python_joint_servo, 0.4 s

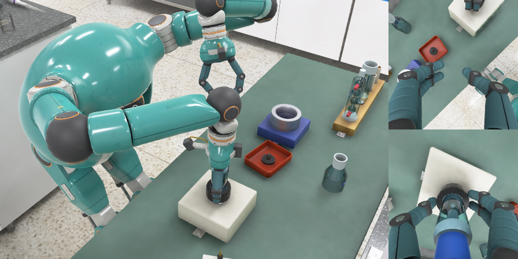R joints 137 66 -90 95 -68 90 123, 535 -160 939, -1 0 -100, -40 91 0, 55, tips 0 -38 145, 12 34 147, -12 35 146. L joints 130 59 -52 120 -80 99 -49, 430 46 1044, 34 -19 -92, -77 -62 -16, 32, tips 0 25 146, 12 -24 146, -12 -24 146. Torso joints 343. Camera 869 -793 1675, -42 66 -62, 84 54 0
right.servo_j([2.385, 1.146, -1.578, 1.650, -1.193, 1.562, 2.144])
right.gripper.move(0.055)
right.move_thumb(0.000, -0.038, 0.145)
right.move_index(0.012, 0.034, 0.147)
right.move_middle(-0.012, 0.035, 0.146)
left.servo_j([2.274, 1.029, -0.907, 2.095, -1.389, 1.730, -0.859])
left.gripper.move(0.032)
left.move_thumb(0.000, 0.025, 0.146)
left.move_index(0.012, -0.024, 0.146)
left.move_middle(-0.012, -0.024, 0.146)
torso.move(0.343)

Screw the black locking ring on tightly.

right.servo_j([2.439, 1.135, -1.536, 1.581, -1.155, 1.657, 2.048])
right.gripper.move(0.087)
right.move_thumb(0.000, -0.053, 0.145)
right.move_index(0.012, 0.051, 0.147)
right.move_middle(-0.012, 0.051, 0.147)
left.gripper.move(0.033)
left.move_index(0.012, -0.023, 0.146)
